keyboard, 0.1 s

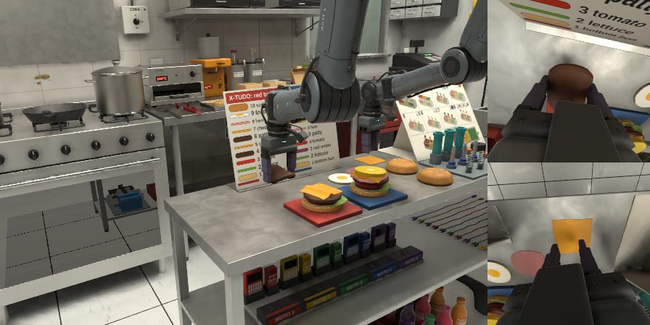R 450 397 1371, 0 100 0, 80 0 60, 38. L 91 386 1079, 0 100 0, 87 0 50, 75. Base. Camera 1246, -1 30 95, 100 3 0

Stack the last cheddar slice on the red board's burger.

L> d2 r15 s4 x1
